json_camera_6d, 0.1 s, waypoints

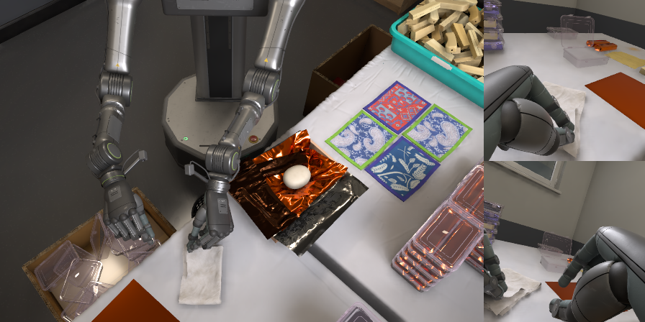R -241 196 1076, 46 83 31, 12 29 -95, 8, tips 18 37 148, 19 74 149, 7 52 88, -12 48 78, -25 46 71. L -134 227 1109, -58 73 37, -49 -67 56, 0, tips 16 -51 148, 21 -62 150, 8 -54 75, -12 -51 67, -26 -50 61. Camera 1842, 2 -55 -84
{"right": {"position": [-0.241, 0.196, 1.076], "rotation": [0.878, -0.477, -0.034, 0.120, 0.289, -0.950], "gripper": 0.008, "thumb": [0.018, 0.037, 0.148], "index": [0.019, 0.074, 0.149], "middle": [0.007, 0.052, 0.088], "ring": [-0.012, 0.048, 0.078], "little": [-0.025, 0.046, 0.071]}, "left": {"position": [-0.134, 0.227, 1.109], "rotation": [-0.650, -0.145, -0.746, -0.489, -0.672, 0.556], "gripper": 0.000, "thumb": [0.016, -0.051, 0.148], "index": [0.021, -0.062, 0.150], "middle": [0.008, -0.054, 0.075], "ring": [-0.012, -0.051, 0.067], "little": [-0.026, -0.050, 0.061]}}

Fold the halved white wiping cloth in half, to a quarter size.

{"right": {"position": [-0.241, 0.196, 1.076], "rotation": [0.880, -0.473, -0.036, 0.116, 0.288, -0.951], "gripper": 0.009, "thumb": [0.018, 0.036, 0.147], "index": [0.019, 0.075, 0.149], "middle": [0.007, 0.052, 0.089], "ring": [-0.012, 0.048, 0.079], "little": [-0.025, 0.046, 0.072]}, "left": {"position": [-0.137, 0.226, 1.115], "rotation": [-0.646, -0.150, -0.749, -0.477, -0.687, 0.549], "gripper": 0.000, "thumb": [0.019, -0.066, 0.143], "index": [0.022, -0.047, 0.144], "middle": [0.008, -0.053, 0.075], "ring": [-0.012, -0.051, 0.066], "little": [-0.026, -0.050, 0.061]}}
